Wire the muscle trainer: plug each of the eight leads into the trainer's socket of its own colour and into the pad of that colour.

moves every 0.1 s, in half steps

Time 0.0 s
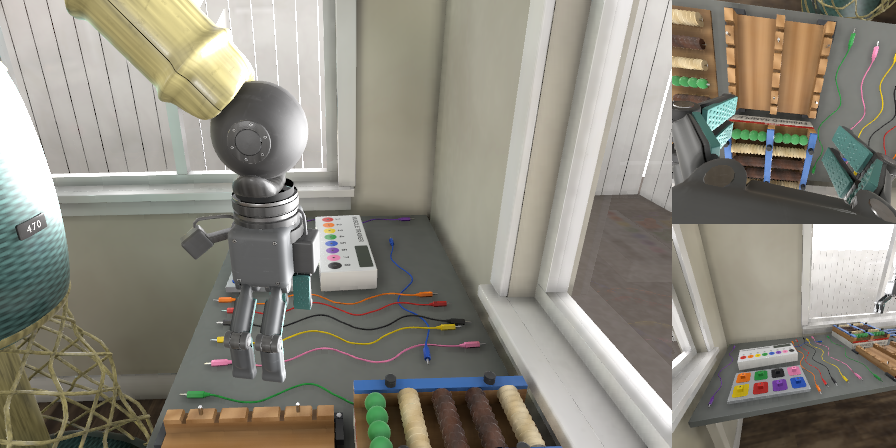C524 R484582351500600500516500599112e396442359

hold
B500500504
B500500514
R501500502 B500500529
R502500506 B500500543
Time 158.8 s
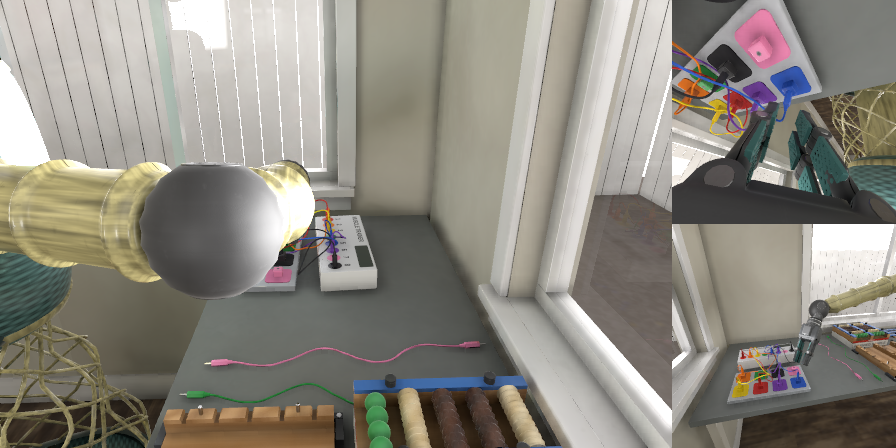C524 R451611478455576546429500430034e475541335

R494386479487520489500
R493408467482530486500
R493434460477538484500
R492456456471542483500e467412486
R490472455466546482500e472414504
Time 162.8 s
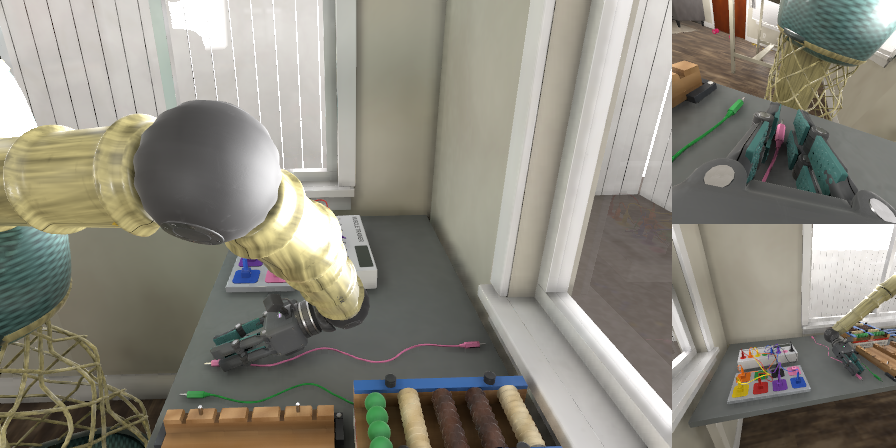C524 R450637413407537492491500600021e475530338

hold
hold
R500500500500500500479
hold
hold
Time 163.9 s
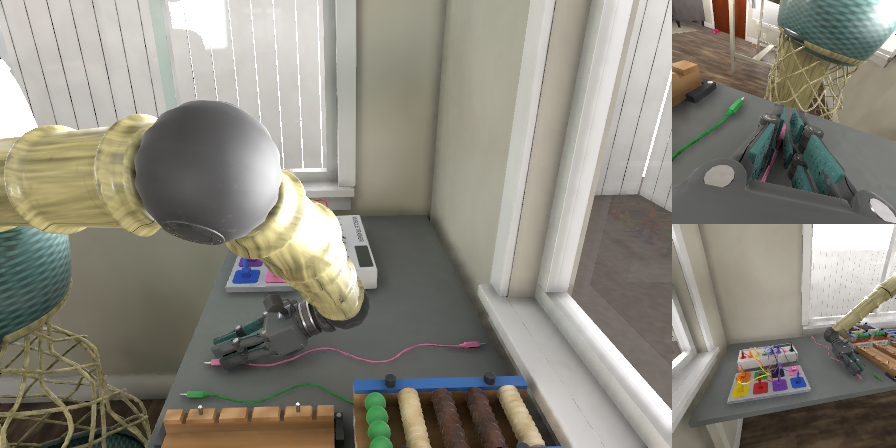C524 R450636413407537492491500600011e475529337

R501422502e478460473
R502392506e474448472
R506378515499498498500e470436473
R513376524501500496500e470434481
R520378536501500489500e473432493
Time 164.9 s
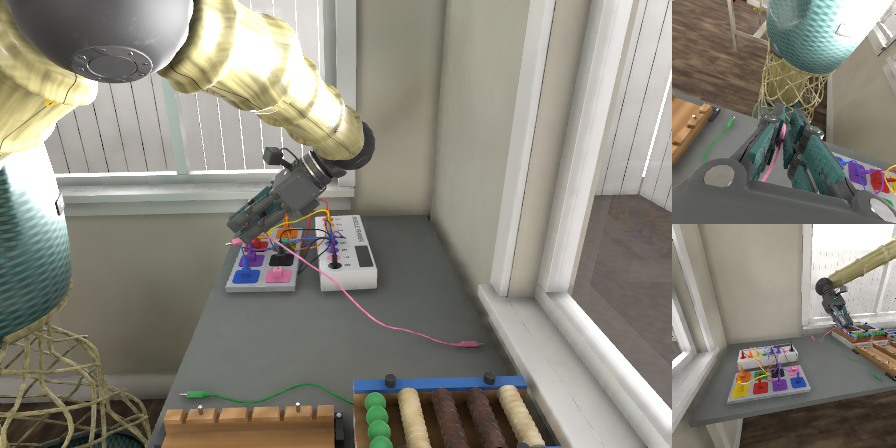C524 R462582433423564493491500600011e462494337

R549480595504500447500e490432563
R549496596506502445500e491438567
R551506596507502442500e488440570
R551510594506500440500e485438575
R551510594506500440500e479436582
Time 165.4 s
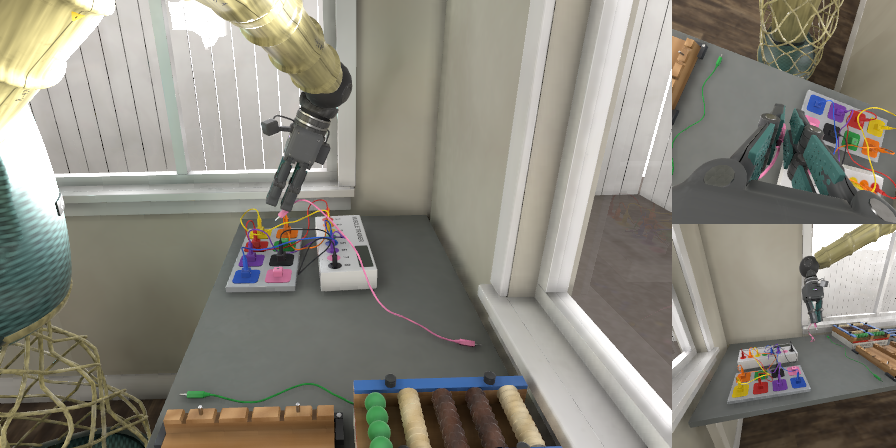C524 R475580458464593496491501600011e459477356

R551510594506502440500e473434592
R552512592506502438500e466432603
R551516590506500438500e459430617
R544538579505500443500e457440630
R538564564505500449500e468464633
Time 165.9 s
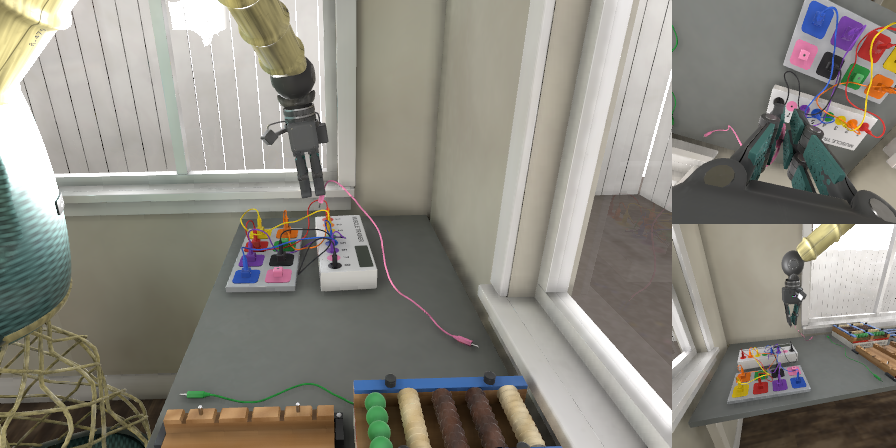C524 R488585482517598501493501600011e450460386

R525594539504500462500e488494622
R511616518504498476500e501514612
R503614503503498489500e511528592
R498596499501500496500e518534568
R497568497e518530543
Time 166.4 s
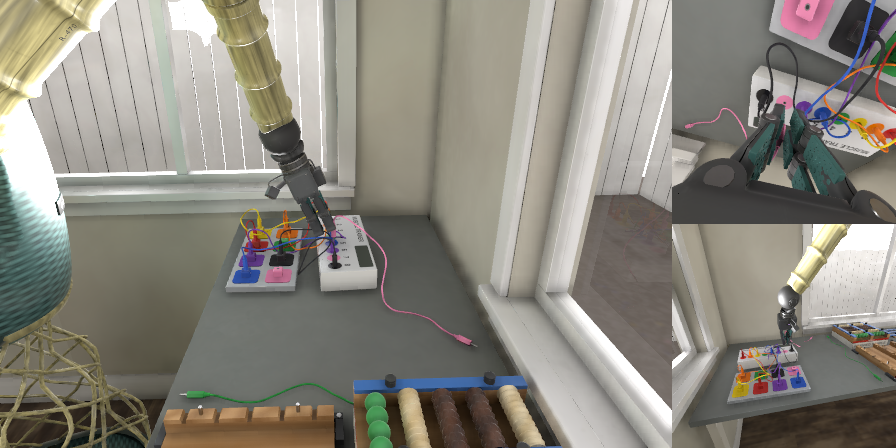C524 R492612488537593503492500600011e451464413

R499542498
R499520498
hold
hold
hold
hold
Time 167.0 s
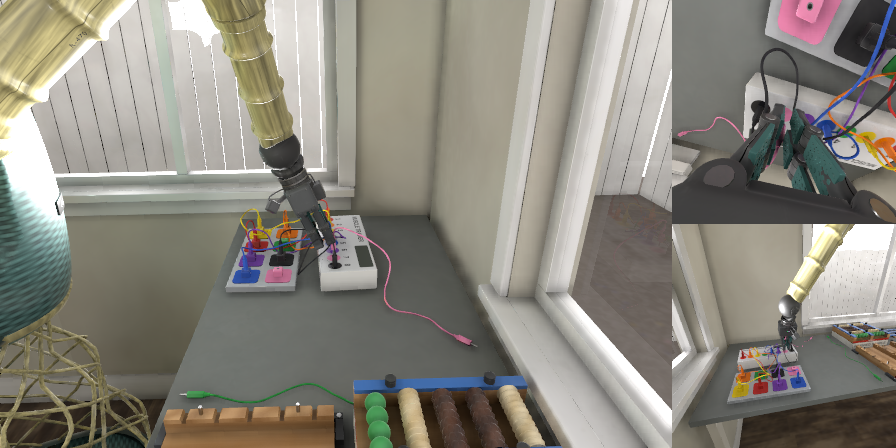C524 R492618488537593503492500600011e453467417

R500504500498500499500
R498508501496500499500
R498510501
R500510500498500501500
R500512500
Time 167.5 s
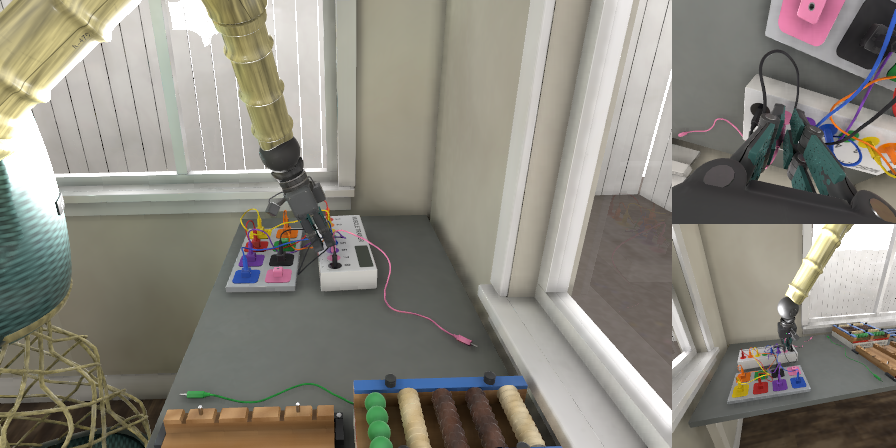C524 R492620488537593501492502600011e453468419

R500512500
hold
hold
hold
hold
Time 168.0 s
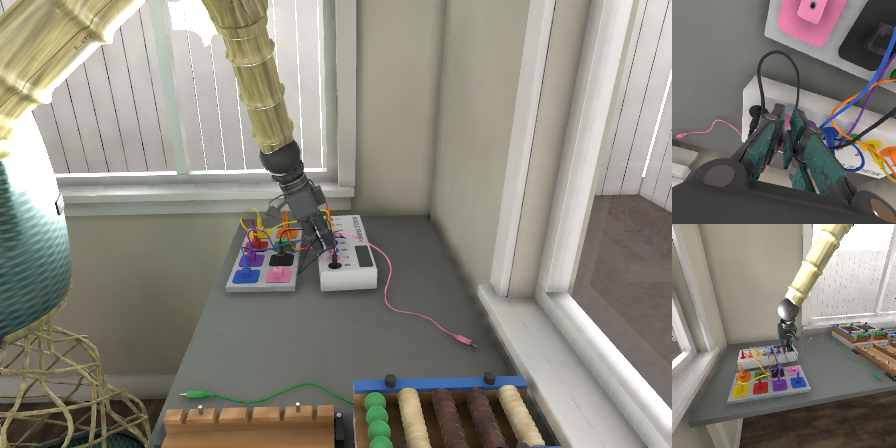C524 R492621488537593501492502600011e453469420

R498508501499500502500
R498514501499500504500
R500518500
R500518500
R500522500e516520500
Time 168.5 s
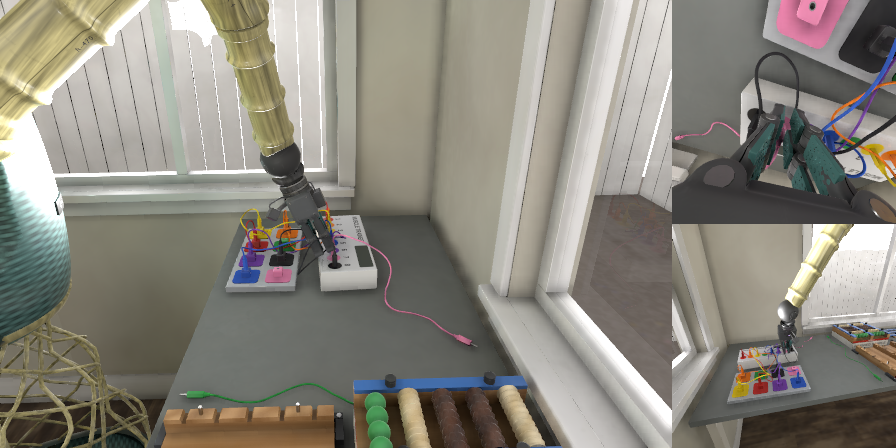C524 R491623488537593501492502600011e454470421

R500526500499500504500e520522497
R502524499500500506500e516518498
Re512514497
hold
R500516500
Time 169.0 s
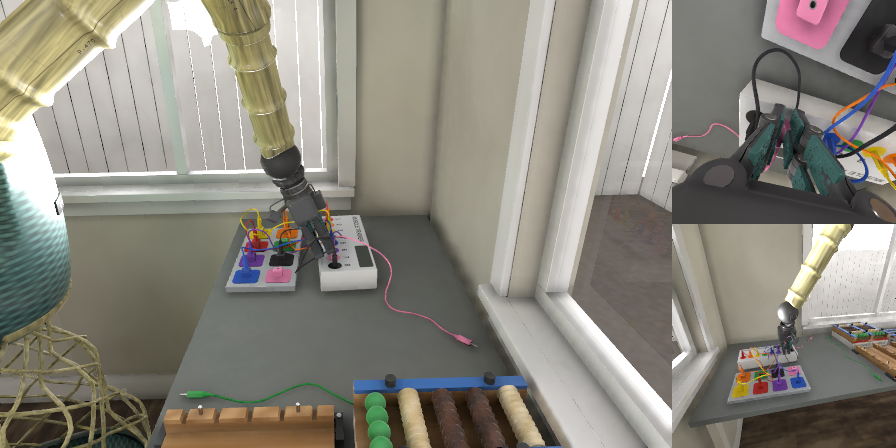C524 R492624488537593501492502600011e455471422

R500508500501500502500
R500500500500500500500
R500496500500500500500
hold
hold
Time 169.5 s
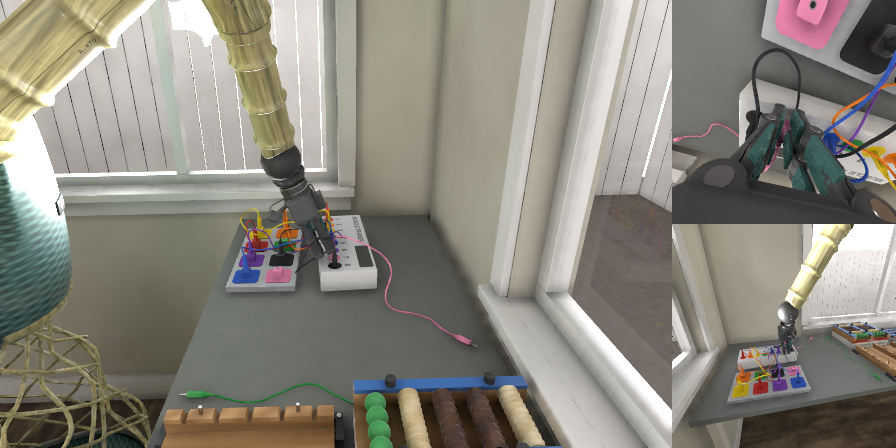C524 R492624488537593501492502600011e454470421

R500500500
hold
hold
hold
R500498500500500500510
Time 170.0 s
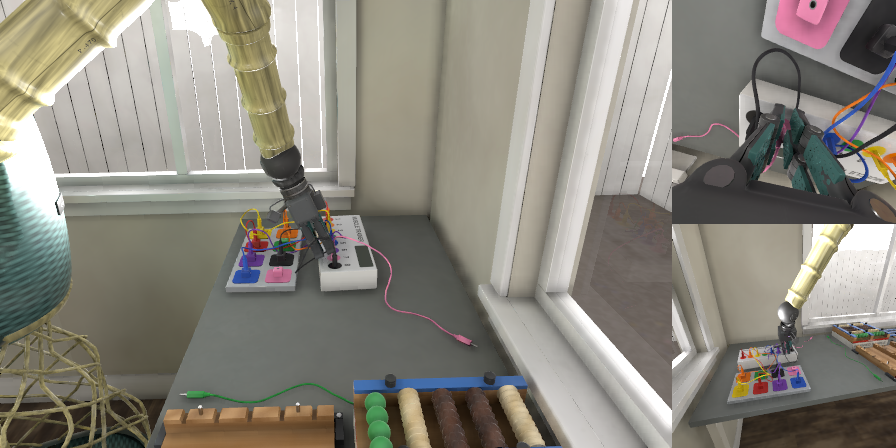C524 R492624488537593501492502600012e454470422

hold
hold
hold
R498494501
R498476501502500499500
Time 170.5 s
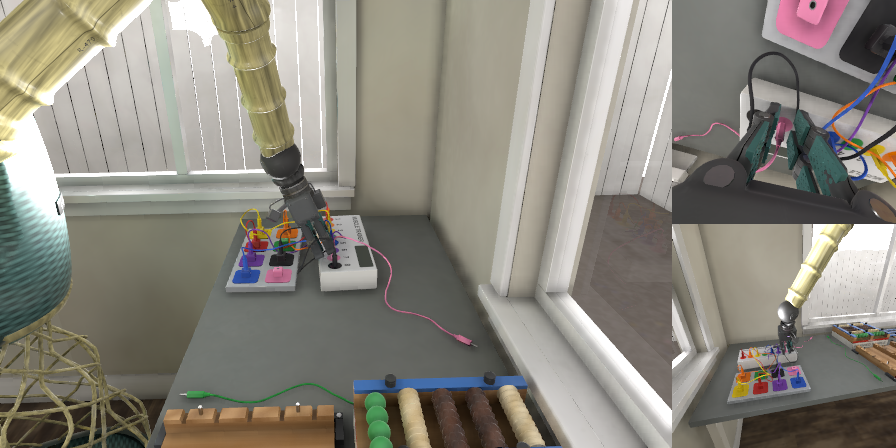C524 R492623488537593501492502600021e454470421

R500448500504500501500
R501416498503498503500e482462434
R506398492500492506515e489464406
R515402479497480511500e508486376
R525418468496470518500e529516357
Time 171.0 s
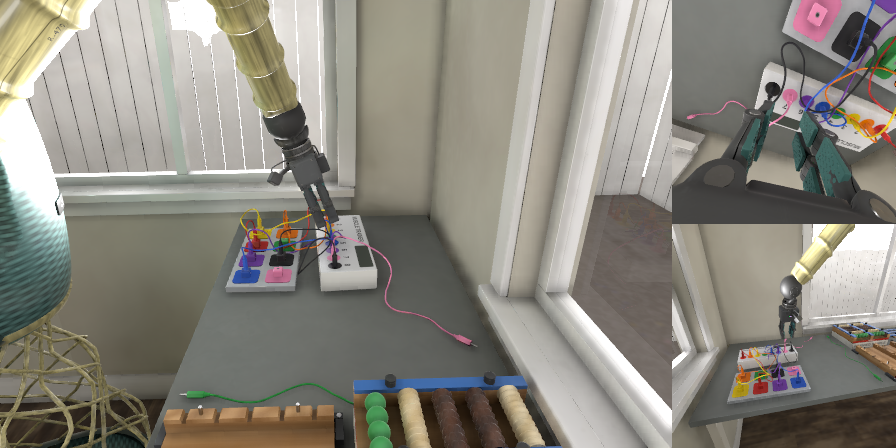C524 R494599485531595505482501598036e451462401

R535442459496464524500
R540464458493458527500
R544482457489454528500
R546490456485452527500e546576434
R549494453483450528500
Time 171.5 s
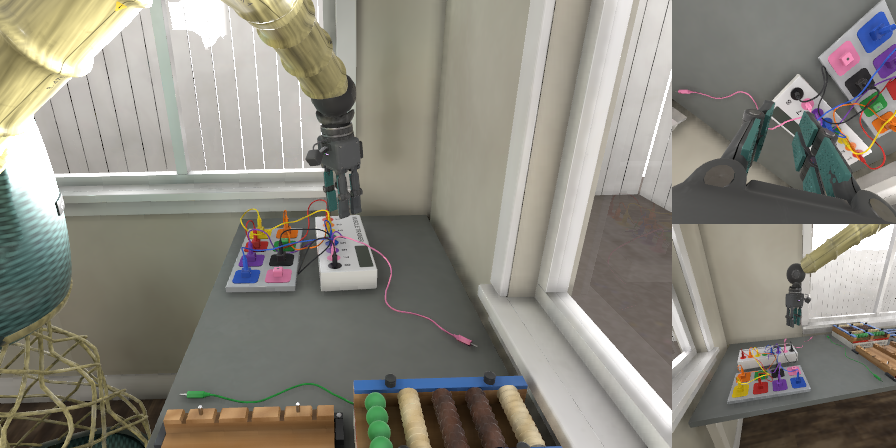C524 R505591473505600503444500583036e463477372

R551496451480448526500
R552494455476446525500
R552494457473446522500e529538531
R557494458470446519500e524530543
R558496455467444515500e519520555
